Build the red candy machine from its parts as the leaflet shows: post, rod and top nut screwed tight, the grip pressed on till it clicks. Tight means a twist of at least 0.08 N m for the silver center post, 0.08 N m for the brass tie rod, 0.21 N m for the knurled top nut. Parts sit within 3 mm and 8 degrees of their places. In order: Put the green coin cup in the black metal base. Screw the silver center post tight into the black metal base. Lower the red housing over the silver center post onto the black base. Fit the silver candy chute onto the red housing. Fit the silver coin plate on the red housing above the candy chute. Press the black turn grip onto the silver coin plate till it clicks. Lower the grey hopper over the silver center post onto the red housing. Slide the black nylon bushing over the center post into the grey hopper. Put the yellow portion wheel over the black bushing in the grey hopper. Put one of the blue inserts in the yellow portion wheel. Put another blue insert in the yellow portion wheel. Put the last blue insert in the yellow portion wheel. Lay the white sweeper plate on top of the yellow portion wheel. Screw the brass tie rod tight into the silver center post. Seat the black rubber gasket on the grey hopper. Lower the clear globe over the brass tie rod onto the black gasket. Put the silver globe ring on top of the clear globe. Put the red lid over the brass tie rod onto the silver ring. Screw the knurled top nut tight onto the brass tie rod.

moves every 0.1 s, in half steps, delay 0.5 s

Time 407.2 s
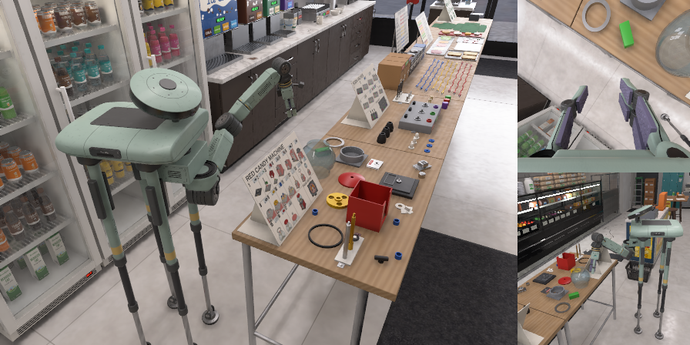C532 R539690695522595521501522402052e463685645

B500527478
B500526479
B500525479
B501523481
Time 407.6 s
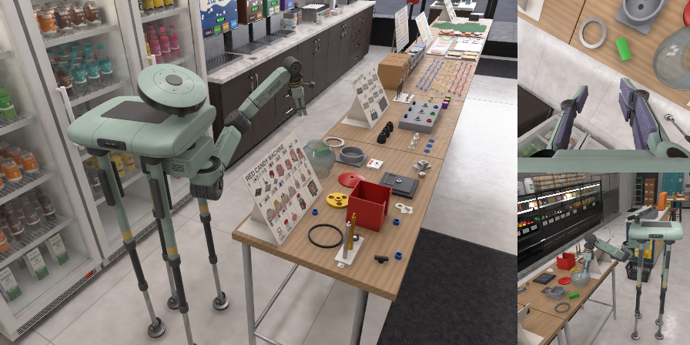C532 R552689695524595519493522403052e472685652

B501521482
B500520484
B500518485
B500516487
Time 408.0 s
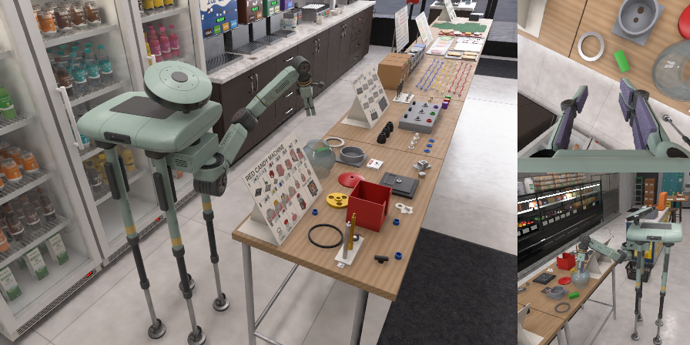C532 R562689695525595518487522403052e480685656

B500514488
B500513490
B500511491
B500509493
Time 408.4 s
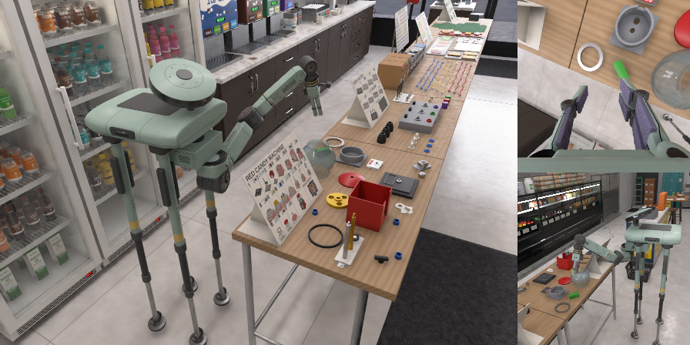C532 R570690694526595517483522404052e486685660

B500507494
B500505496
B500504497
hold
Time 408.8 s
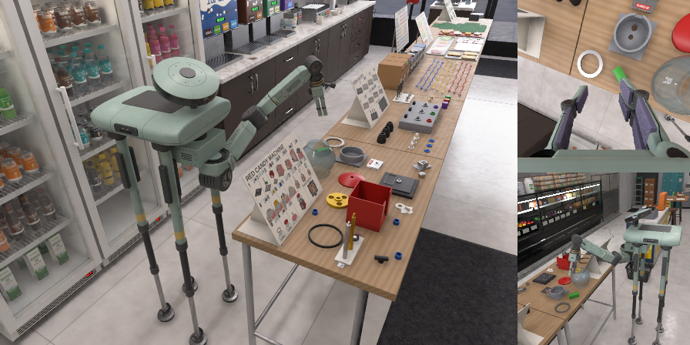C532 R575689693526595516479522405052e490685662

hold
hold
hold
B500497500
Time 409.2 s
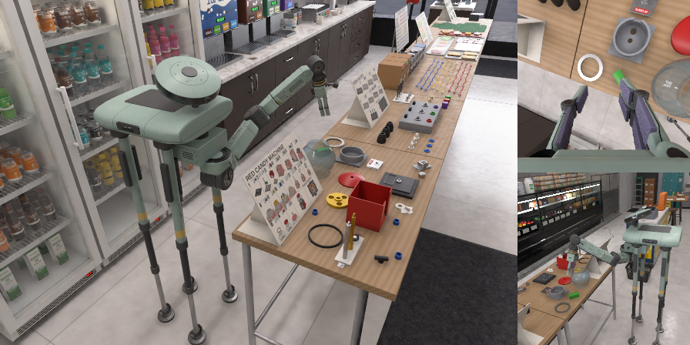C532 R577690693527595515478522405052e492685663

B500489500
B500478500
B501470500
B501468500
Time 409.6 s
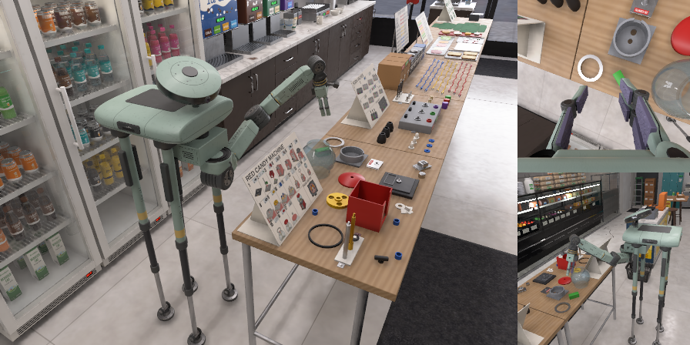C532 R578689693527595515478522405052e492685663

B501471500
B500478500
B500487500
hold
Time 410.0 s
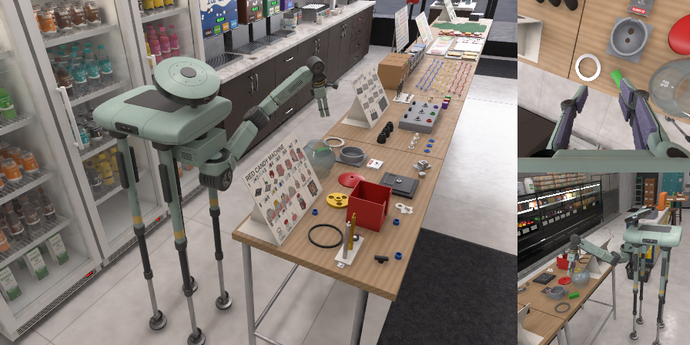C532 R574689686527595515478521405052e488685656

hold
hold
hold
hold
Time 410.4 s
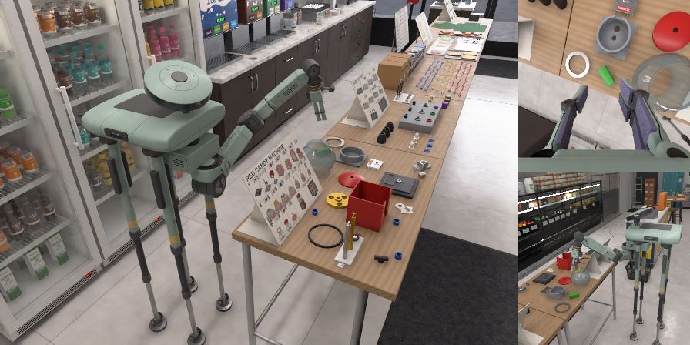C532 R569689678527595516478522405052e483685647

hold
hold
R494512508499502503500
R487528519498506507500
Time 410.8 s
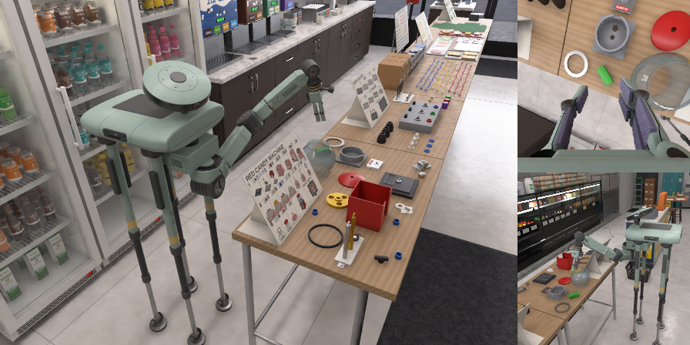C532 R569690678527595515478522405052e484685647

R476552535495512512500e483512514
R465572549495516516500e481516519
R460582557494518519500e485518518
R458586560492518521500e493518511
R456590560492520521500
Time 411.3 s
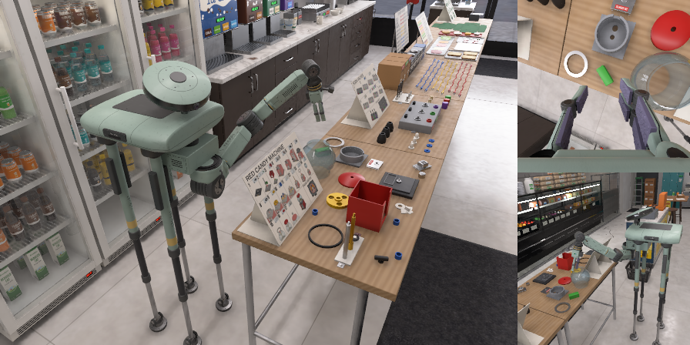C532 R569691679526596515477521405052e483686648

R458586558492520520500
R463580550492516515500
R471574541494512513500
R483552526499508509500
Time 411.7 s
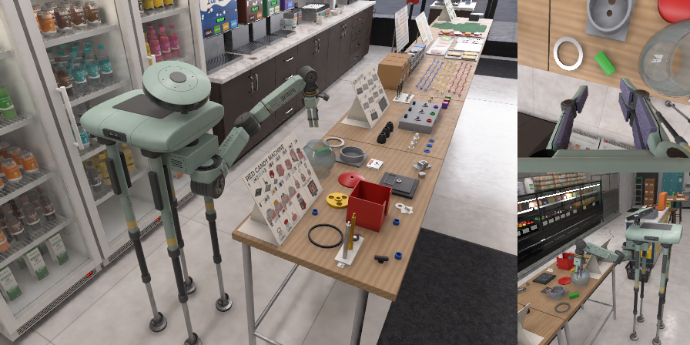C532 R561706689515599508463513408052e480690651

R492534513499504504500
R499514503
R500506500
hold
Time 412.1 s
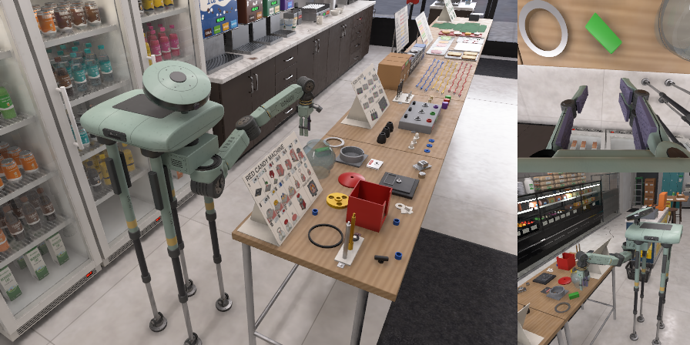C532 R553724700503600501451502413052e482696652

hold
hold
R490496503
R478492505
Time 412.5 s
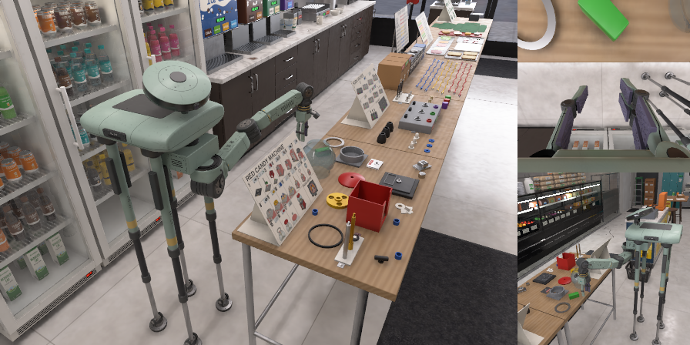C532 R551730703500600500448500414052e482698653

R463486508e457492518
R453486511e445482520
R454494513e447482517
R465504509
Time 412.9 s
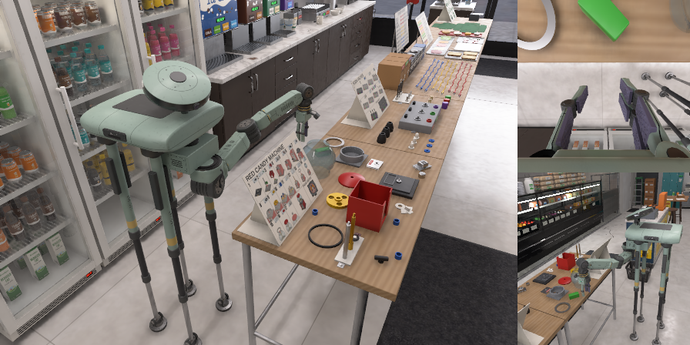C532 R551730703500600500448500414052e481698653

R484512503
R494512500
R498508501
R500504500
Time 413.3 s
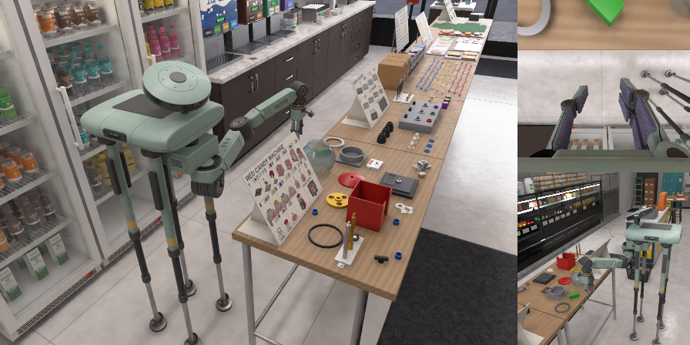C532 R541728705500600500448500414052e471696657

hold
hold
hold
R513500494503506501540
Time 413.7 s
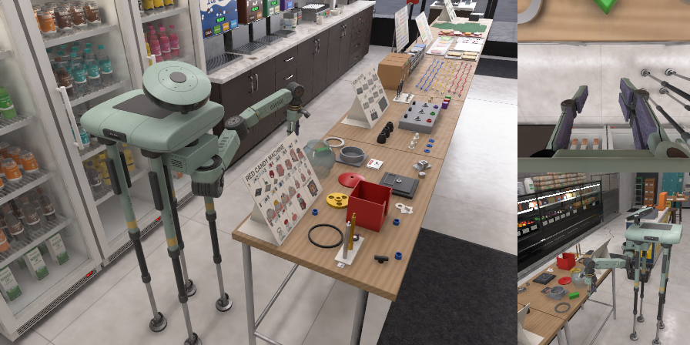C532 R540730705500600500448500414052e467697659

R531500484505514503540
R555500470510528505540
R573500460515538508540
R585498451518544509535
R591498450516546512500
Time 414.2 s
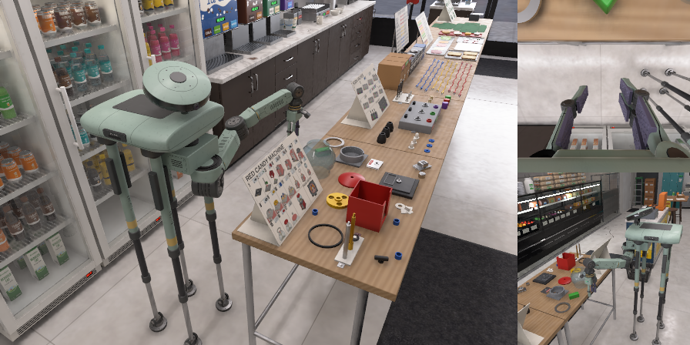C532 R542730704500600501446501416055e468697658

R593498449517546513500
R591500450515544514500
R578506456513538513500
R562514465511532509500
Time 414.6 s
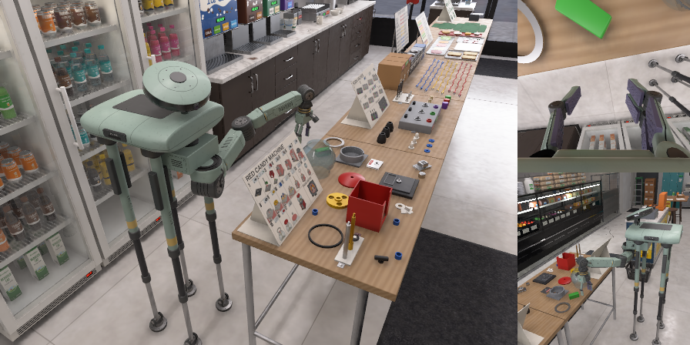C532 R555730697496599510428504431084e479695653

R538518479508520506500
R517516493
R504510499
R500504500500500500500
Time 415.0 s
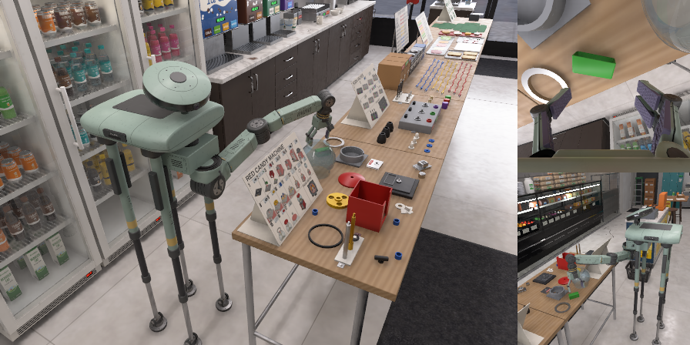C532 R575731686491597523408501460101e498694640

R500500500
hold
hold
R500508500500502500500
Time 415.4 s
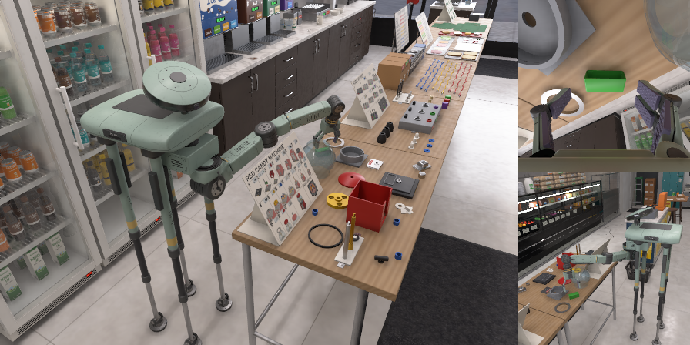C532 R578734684490596526406500465101e502695637

R500518500
R501532502500504500500
R503542501
R500542500500502500500
R500536500
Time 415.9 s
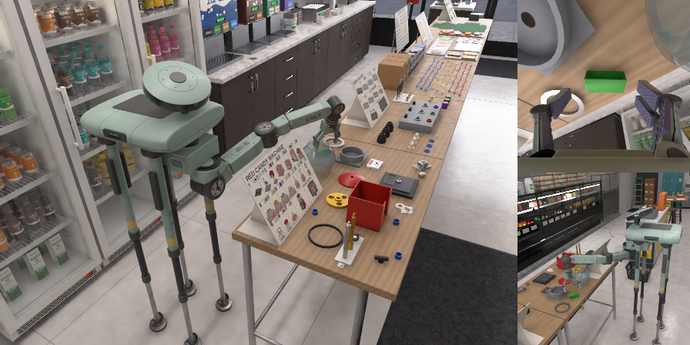C532 R578734684490596526406500466101e502696637

R501522502
R502512499
hold
hold
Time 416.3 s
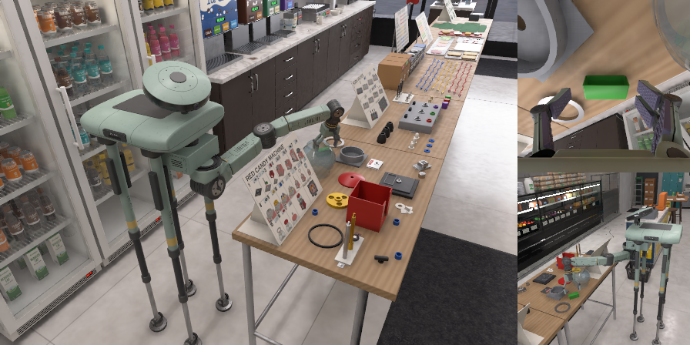C532 R578742684491596526405500468101e499699641

R498500501500502500466
hold
R500500500
hold
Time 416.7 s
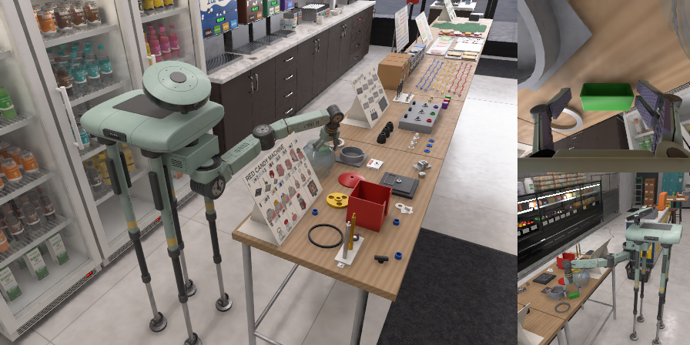C532 R579745684491596526405500468101e499701641

hold
hold
hold
hold
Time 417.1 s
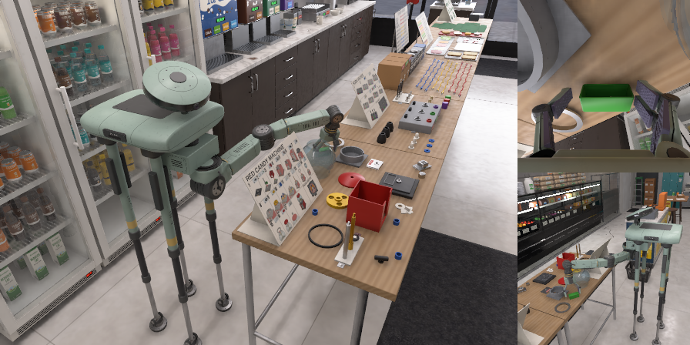C532 R578745684491596526405500469088e499701642

hold
hold
R500494500
R500484500
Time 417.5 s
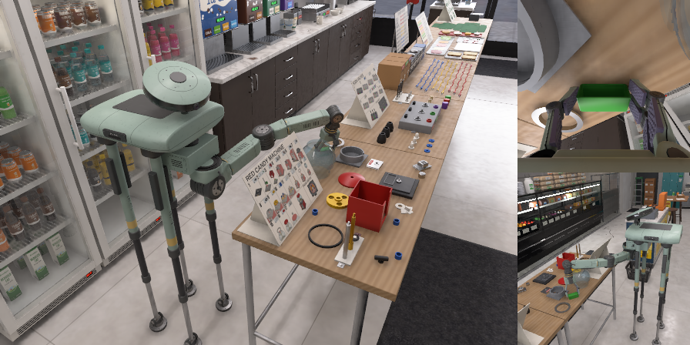C532 R578745684491596526405500469079e499701642

R500466500499498498500
R500450500498498494500
R500434500495496491500
R500424500493496490500
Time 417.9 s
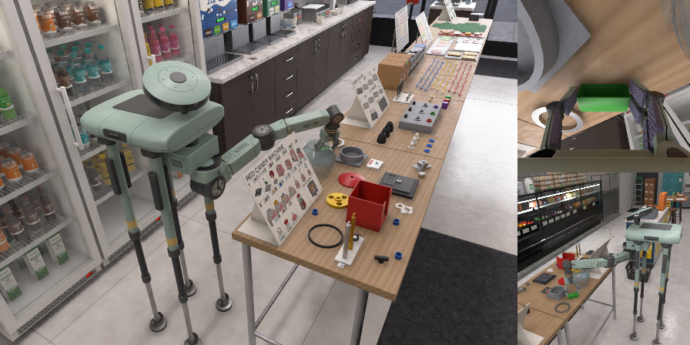C532 R578745684491596526405500469079e499701642

R501418497493496490500
R501422497493494490500
R502440499495496491500
R500460500496498493500
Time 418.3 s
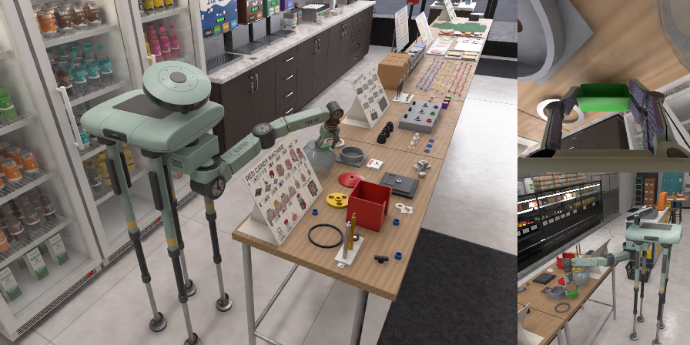C532 R578737685493597525405502468079e499696640

R500482500
hold
hold
hold
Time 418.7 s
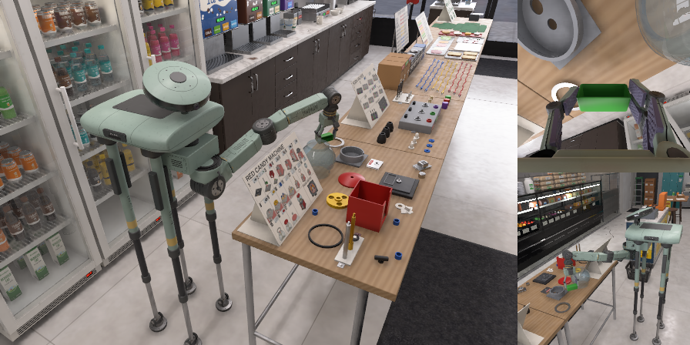C532 R579721684500598519407507464079e501689635

hold
B500501500
B501506500
B504514500
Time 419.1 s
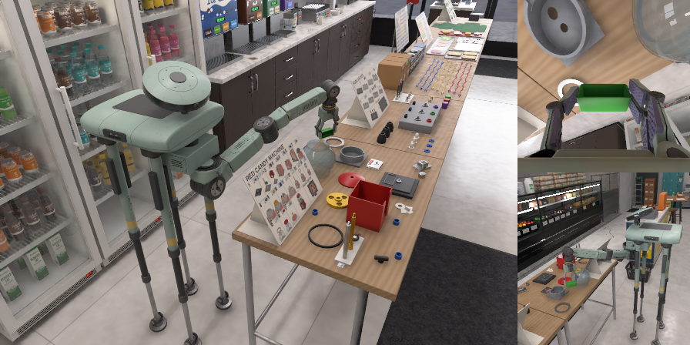C532 R579717684502598518407509464079e502688634

B506524500
B508531500
B508534500
B508532500
B506525500
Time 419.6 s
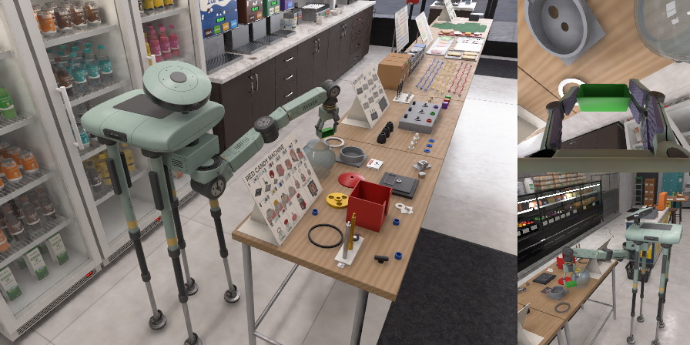C532 R580717686502598518407509464079e503688636

B504516499
hold
B500499501
B500496503
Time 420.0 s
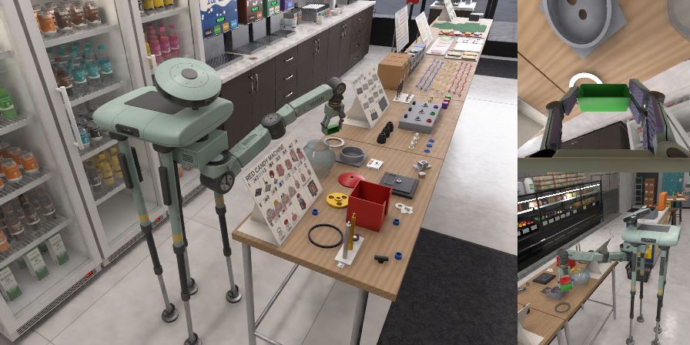C532 R590718696502598518407509463079e513688645

B500495504
B500494505
B500493507
B500490508
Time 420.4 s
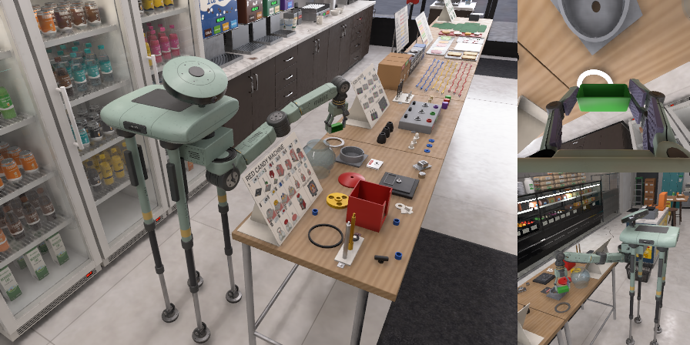C532 R593717699502598518407509463079e516688648

B500488510
B500487511
B500485513
B500483514
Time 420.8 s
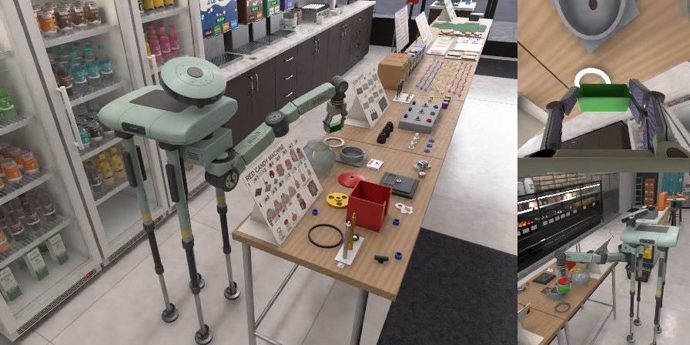C532 R590718700502598518408509462079e514688648

B501481516
B501480517
B500478518
B500476520
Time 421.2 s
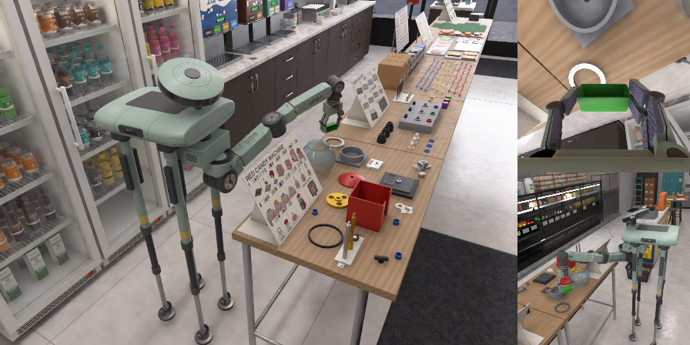C532 R585718701501598518409509459079e510688647

B500474522
B501473523
B501472523
B501470525
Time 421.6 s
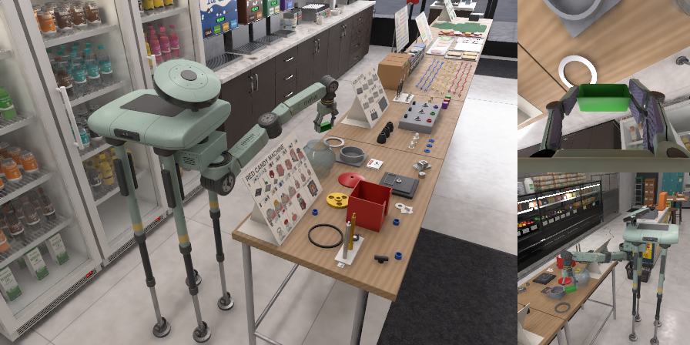C532 R577718702500598518411509455079e505688644

B501469526
B501467528
B501466528
B501464529
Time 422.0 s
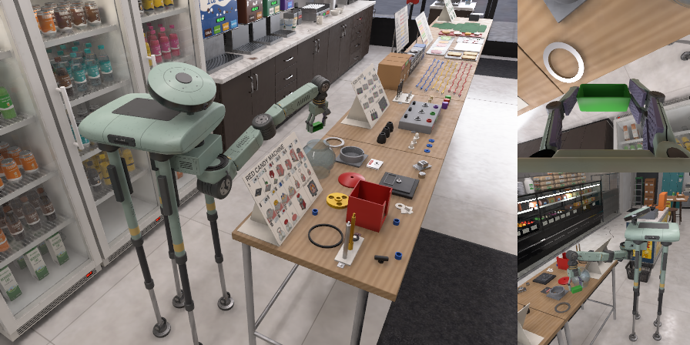C532 R564718703499598518415509448079e498688641

B501463530
B501462532
B501461533
B501460533
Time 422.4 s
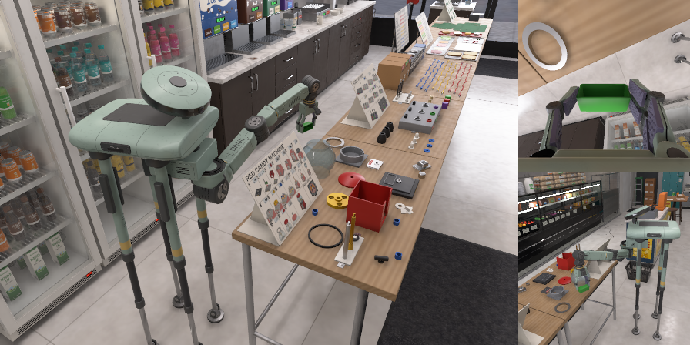C532 R552718703498598518419509442079e490688636

B501459534
B501458535
B501458536
B502457536
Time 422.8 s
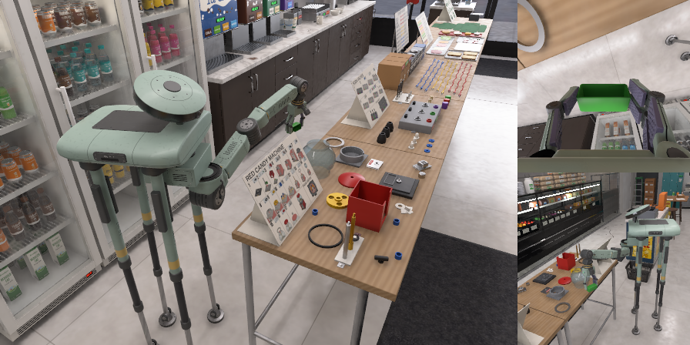C532 R536718702496598518424509435079e480688630

B502455538
B502454538
B501455538
B501455538
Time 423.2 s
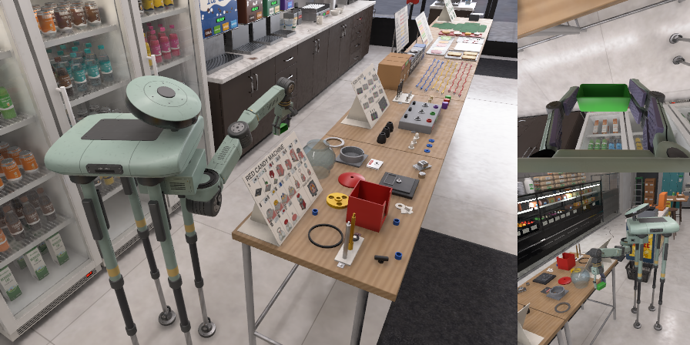C532 R517718699494598517432509427079e471688622

B502453539
B502452540
B502451541
B502451541
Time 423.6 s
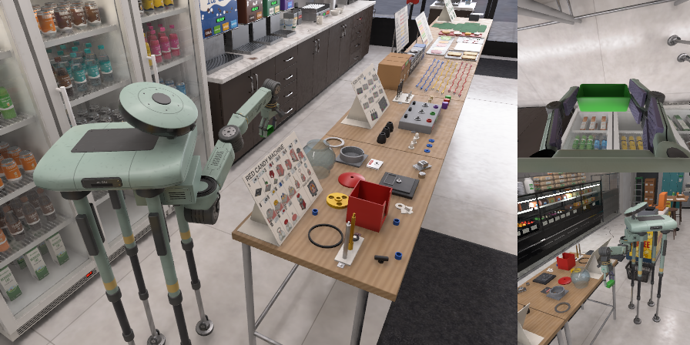C532 R499718694492598516441509420079e462688612

B502452540
B501452540
B501452540
B502450541
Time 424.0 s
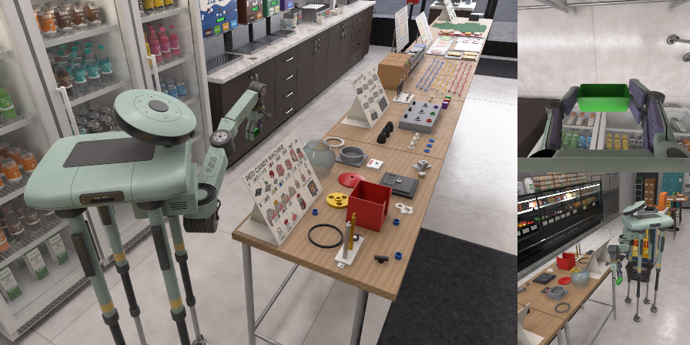C532 R483718688491598516449509414079e453688601

B502452540
B502452540
B502452540
B502451541
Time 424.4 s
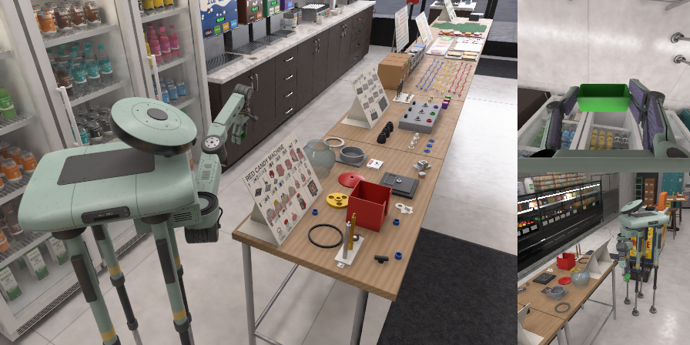C532 R465718678489598514460509409079e446688588

R502498499 B501453540
B501452540
B502454538
B502453539
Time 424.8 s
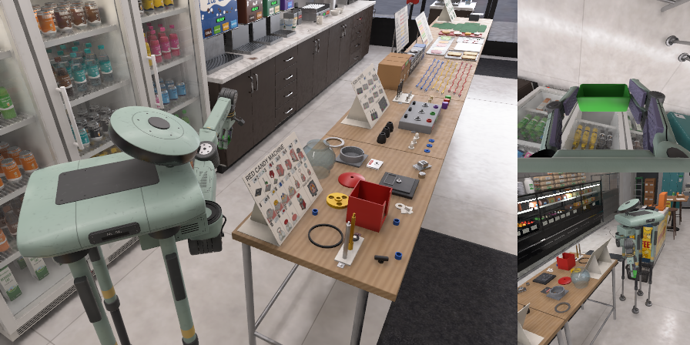C532 R448718666487598513471509405079e440688575

B502454538
B501454538
B501456537
B502456537
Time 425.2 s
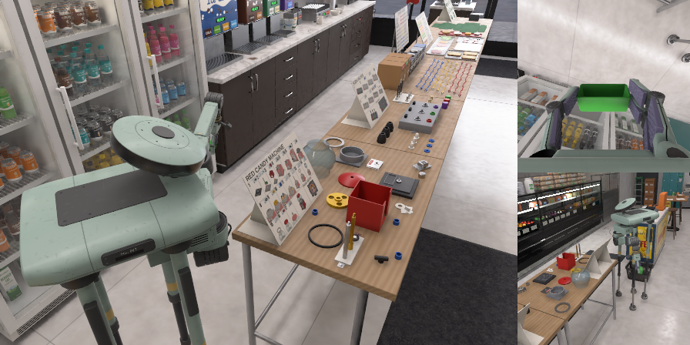C532 R432717651486598511484509402079e436688561

B502457536
B501458535
B501460534
B501461533
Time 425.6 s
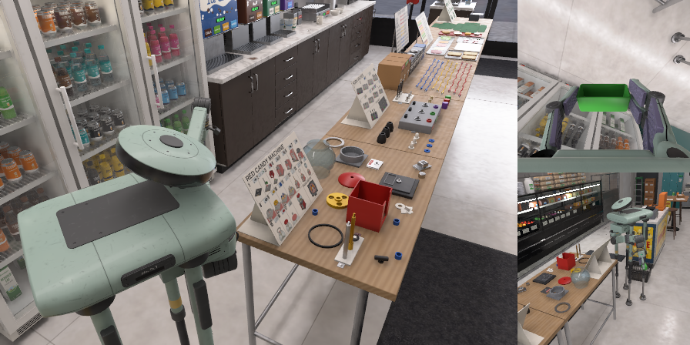C532 R420717637484598510494509401079e434688548

B501461532
B501462531
B501463530
B501466529
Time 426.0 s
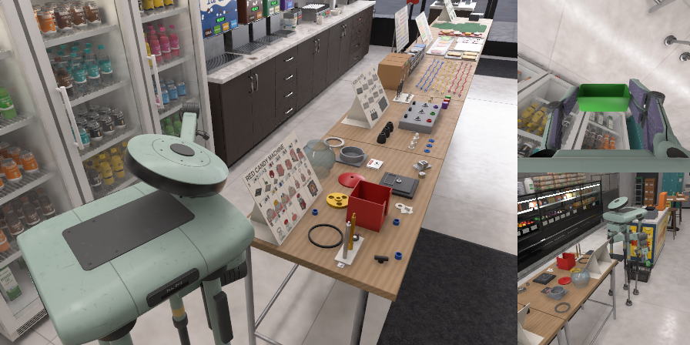C532 R411717625484598508503509400079e433688535

B501466529
B501468527
B501469525
B501470525
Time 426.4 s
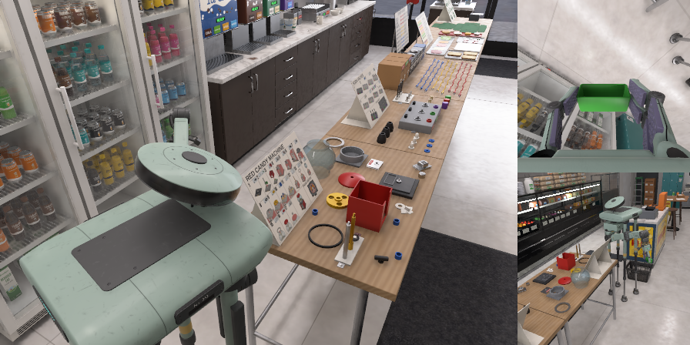C532 R403717611483598507513509401079e433688524

B501472524
B500474522
B500474521
B500476520
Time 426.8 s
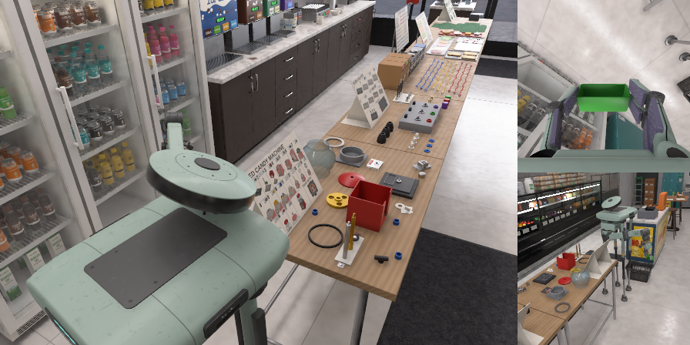C532 R397718599483598505521509403079e434688515

B501478519
B501480517
B500482515
B500483514
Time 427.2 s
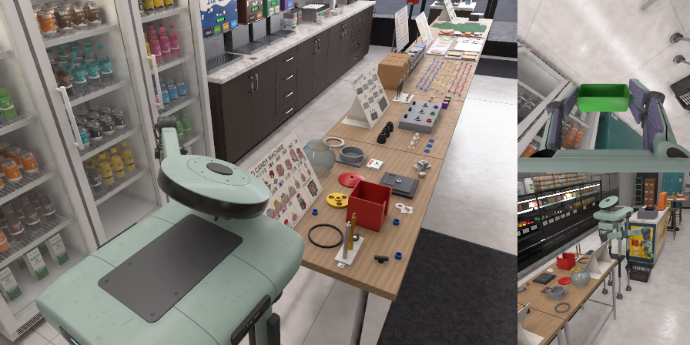C532 R393717587482598504528509404079e436688507

B500484513
B500486511
B500488510
B500491508
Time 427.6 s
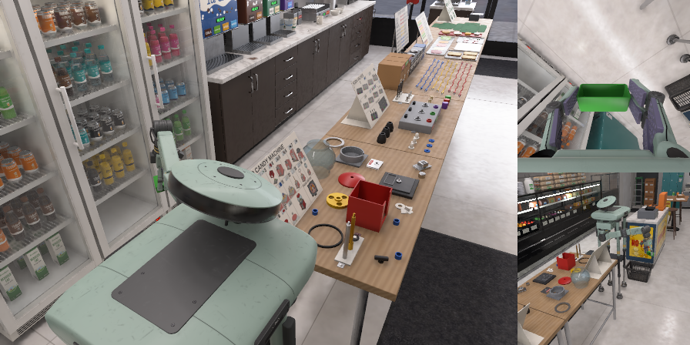C532 R390718579482598503532509406079e437688501

B500492507
B500494505
B500496504
B500498502
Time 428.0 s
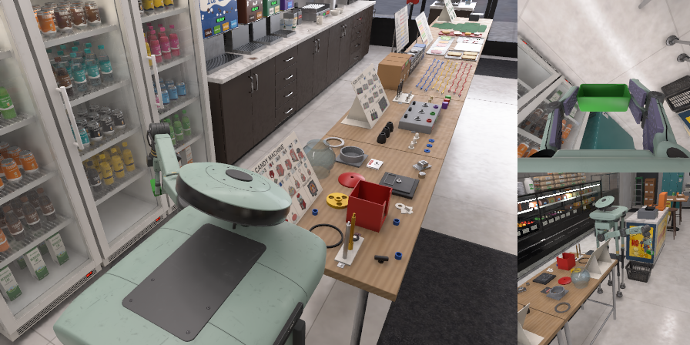C532 R389717574482598502535509407079e439688497

hold
B500498501
B500497502
B500495504
